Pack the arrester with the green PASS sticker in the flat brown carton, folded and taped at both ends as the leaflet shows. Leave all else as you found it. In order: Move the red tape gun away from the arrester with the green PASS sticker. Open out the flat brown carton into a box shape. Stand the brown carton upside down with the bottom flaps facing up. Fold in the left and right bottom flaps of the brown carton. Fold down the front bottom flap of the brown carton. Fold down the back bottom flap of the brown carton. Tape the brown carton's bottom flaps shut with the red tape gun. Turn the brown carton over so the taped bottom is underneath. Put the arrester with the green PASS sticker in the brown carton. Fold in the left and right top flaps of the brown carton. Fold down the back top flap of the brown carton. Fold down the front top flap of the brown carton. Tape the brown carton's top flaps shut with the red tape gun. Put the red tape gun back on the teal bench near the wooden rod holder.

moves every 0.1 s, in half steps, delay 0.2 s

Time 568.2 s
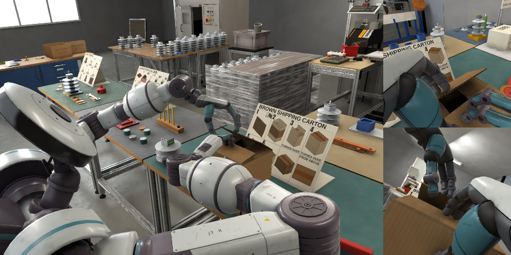C524 R519642502548568556553427543074t522514653i534605654m509610654e550611369 L524625523530582451407514466070t521487653i530397655m506396655e377631559

R499494490498500504500 L475536525471464486500m499504499
R486462463492502510500e497466476 L481552513478478493500
R491442437485502513500i499497500e497446444 L488556503486490499500e478522497
R524444423481500515500m499496499e497452400 L494540500492496502500m498504500
R568466419479498517500t500497500i500501500m500495500e493472367 Lt497501500
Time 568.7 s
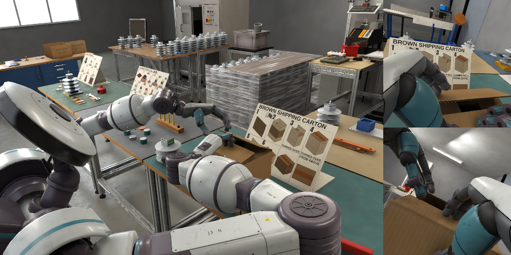C524 R518640500546570554555429545068t522517654i534602654m510609655e550609367 L519630529553565446422514439070t521487653i530397655m507397654e362636559

R594482423481498517500i500501500e489486355 Lt495502500m497503500
R602492427481498515500e483494365 Lt494502500
R602494433481496515500e478500379 Lt493503500m498502500
R602500433481496515500t500499500e475506393 L504516502t493503499m498501500
R603504435483496515500e475508407 Lt492503499
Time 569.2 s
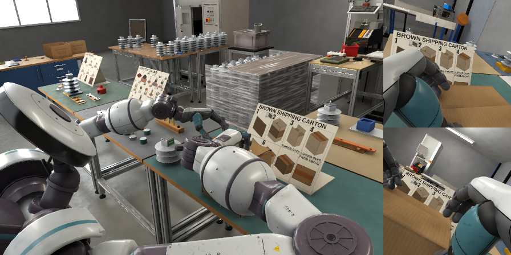C524 R535631478535584541562446557066t522515653i533602654m509602654e546602332 L518633528554563444423512438068t525486654i530397655m506399654e359638559

R605512437481496515500e478512421 Lt492503499m498500500
R605522441481496515500e477512437 Lt491503500e504504498
R605528445481496515500e482508451 Lm499499501
R605536447481498515500
R607534451481498515500 Lt491504499
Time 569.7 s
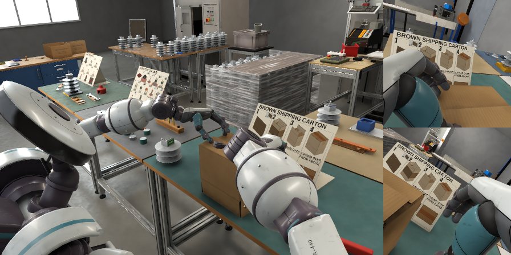C524 R557634463524593529566463566067t522515653i533602654m509602654e542604315 L518632528554563445423511437068t523486653i530397655m505399654e359637559

R607540451481498515500 Lm499498501
R605540451481496513500e498502496 Lt490504499
R603540451481496513500 Lt490504499m500497501
R605538451481496513500
R605542451479498515500
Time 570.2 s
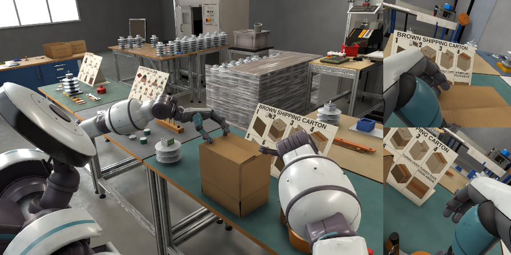C524 R585644448509599512567485573067t522515653i533602654m509601654e540606310 L519633528554563445423511437068t523486653i530397655m505399654e360638559

R590536459483498511500 L504516502t490505499m499497501
R551520479490498505500
R516506493 Lm499496500
R500498502 Lt490505499
hold
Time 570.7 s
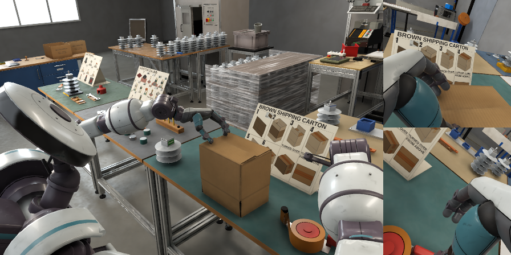C524 R604652438499600500566500575067t521515653i533602654m509601654e542608314 L519633528554563445423511437068t522486653i530397655m506398655e359638559

Lt490506499
hold
Lt491506499m499497501
R500516502t500502500i500497500m500497500e498500496 Lt491506499
R500554502500498500500t500505500i500495500m500495500e498512492
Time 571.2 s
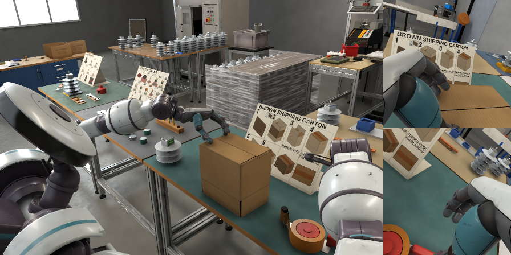C524 R604651438500600500566500575067t522515653i533602654m509601654e542608314 L519633528554563445423511437069t521486653i530397655m506397654e360638559

R500592500500496500500i500495500e500526492 Lt491507499
R500610498t500504499i500498500e500532492 Lt492507499
R500608498500496500500t500499500e500530494
R500602500500496500500t500502500i500499500m500498500e502532498
R500598502500496500500t499500500m499500500e502528500
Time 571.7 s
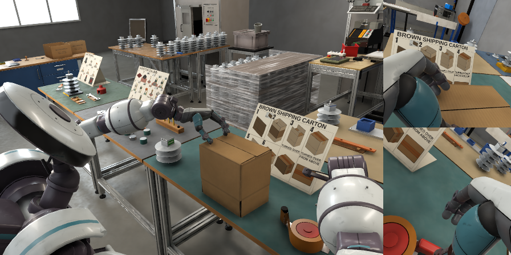C524 R604666438500600499564500576057t522519653i533597654m509597654e542612313 L518633528554563445423511437070t521487653i530397655m506396654e360638559

R500586500t500501500
R500562502m500501500 Lm499498501
R500534500 Lt493506499
hold
hold
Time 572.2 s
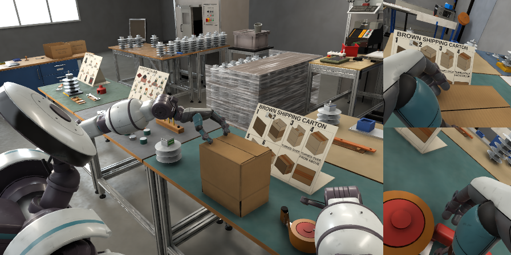C524 R604688437500600499563501578056t521520653i533596654m509597654e543619313 L519633528554563445423511437071t520488653i530397655m506396654e360637559

hold
hold
Lt494506499
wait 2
Lt494505500
hold
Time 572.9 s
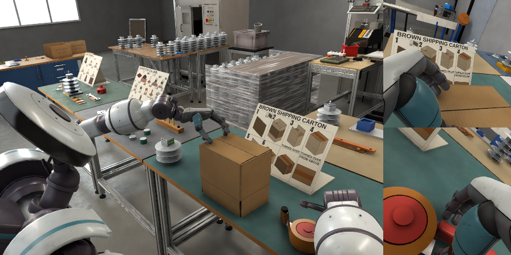C524 R604689437500600500563500578056t521520653i533596654m509597654e543619313 L518633528554563445423511437071t521488653i530397655m506397655e360638559

Lm498498501
R500502502
Rt500501500m500499500
Rt500504500i500496500m500495500
Rt500505500i500495500
Rm500495500
Rt500504500i500496500m500495500
Rt500504500i500496500m500495500 Lt495505500
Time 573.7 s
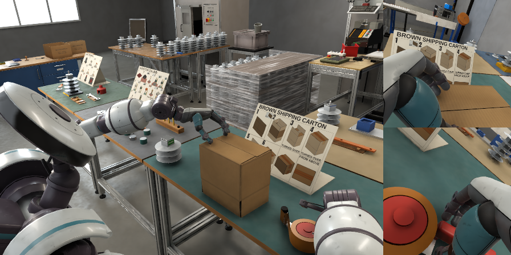C524 R603689437500600500563500578048t522524653i533592654m509592654e543619313 L518633528554563445423511437070t521487653i530397655m506397655e359638559

Rt500504500i500496500m500495500
Rt500504500i500496500m500495500 Lm499499500
Rt500504500i500496500m500495500
Rt500504500i500496500m500495500
Rt500504500i500496500m500495500 Lt495505499
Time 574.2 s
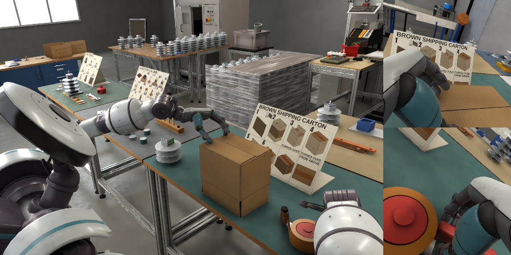C524 R603689437500600500563500578036t522529653i533586654m509584654e543619313 L518633528554563444423511438070t521487654i530397655m506396655e359638559

Rt500505500i500496500m500495500
Rt500505500i500496500m500500499
Rt499505500i500496500m500501500 Lt495505499
Rt499505500i500496500
Rt500505500i500495500
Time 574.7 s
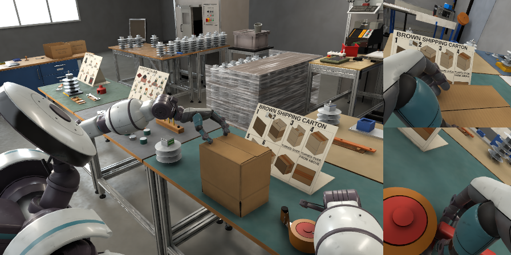C524 R603689437500600500563500578023t522537653i533579654m509580654e543619313 L518633528554563444423511438070t521488653i530397655m506397654e360638559

Rt500503499i500499499m500499499
Rt501512496i499495498m500494498
Rt502521492i499490496m499490496
Rt503524491i498487496m499489496
hold
Lt495504500
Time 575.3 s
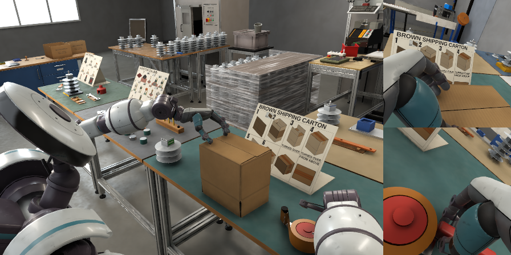C524 R603689437500600500563500578017t521541652i533578654m509578654e543619313 L518633528554563445423511437071t521488653i530397655m506397654e359638559

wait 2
R498474504491498490500
R495446510481498477500
R491428518476496469500e507460524
R487430519474496469500e508458530
R485432521474496469500e508460534
R483436525474496469500e510466541
